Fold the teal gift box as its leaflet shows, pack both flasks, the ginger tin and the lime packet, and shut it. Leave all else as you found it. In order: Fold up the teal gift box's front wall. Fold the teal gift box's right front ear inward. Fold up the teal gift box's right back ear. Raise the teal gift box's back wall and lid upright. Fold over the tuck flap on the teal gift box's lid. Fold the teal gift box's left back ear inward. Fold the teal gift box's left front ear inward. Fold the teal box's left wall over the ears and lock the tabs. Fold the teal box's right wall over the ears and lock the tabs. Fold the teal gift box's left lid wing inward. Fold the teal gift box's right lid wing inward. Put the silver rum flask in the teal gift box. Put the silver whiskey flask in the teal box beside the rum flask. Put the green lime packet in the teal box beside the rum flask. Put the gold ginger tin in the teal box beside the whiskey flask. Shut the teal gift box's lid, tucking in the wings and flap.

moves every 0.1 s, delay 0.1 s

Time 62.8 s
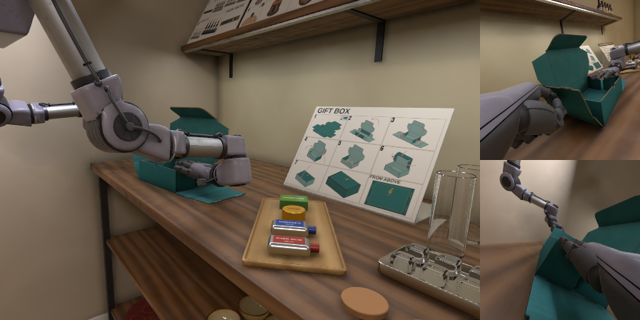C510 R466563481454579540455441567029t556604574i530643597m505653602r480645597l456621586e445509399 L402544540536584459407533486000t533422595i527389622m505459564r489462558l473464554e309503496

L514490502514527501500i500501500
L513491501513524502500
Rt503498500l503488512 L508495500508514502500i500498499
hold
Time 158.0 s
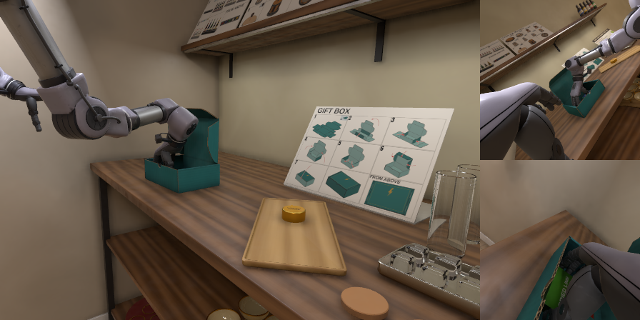C510 R440558510497600504435495576063t515509624i524588625m505588625r486588622l465582609e416505424 L351511508543590507411544485096t515512623i526394624m505393626r484394622l460397603e274512438

Rt502524497i499486500r499497500
Ri499486499m500493499r499497500
Rt502525496i499486499r499497500
Rr499497500
Rt502520498i500488500m500494500r500498500
Rt501508500i500496500m500498500r500499500
Rt500499500i500501500m500501500r500501500
Rl500501500
Rm500501500r500501500l500502500
Rt500500501i500501500m500501500r500501500
Rt500498500i500502500m500503500r500503500l499503500
Rt500493500i501506500m500506500r499507500l499504500
Rm500505500l499505500
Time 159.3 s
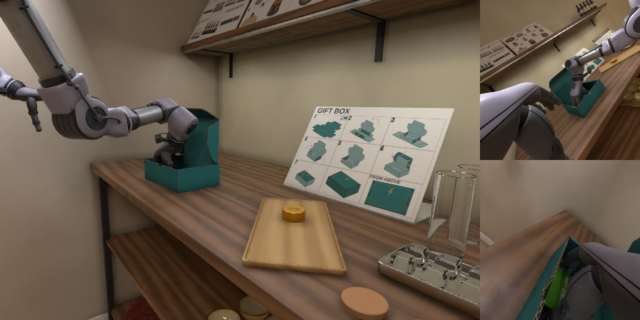C510 R440558510497600504435495576070t515506625i524591625m505591625r485591622l464584609e416505424 L351511508543590507411544485096t515512623i526394624m505393626r484394622l460397603e274512438

Ri500502500m500502500l499507499
R500499500t500499500i500499500m500499500
R500491500i500498500m500498500
R500479500
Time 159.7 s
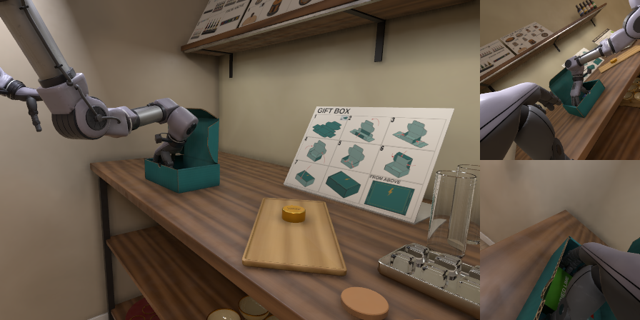C510 R440558510497600504435495576080t515500625i525595625m505595625r485596622l463591608e416505424 L351511508543590507411544485096t515512623i526394624m505393626r484394622l460397603e274512438

R500461500
R500448498500501500500r500499500
R499456483499508500500r500498500
R499471464499515501500r500497500
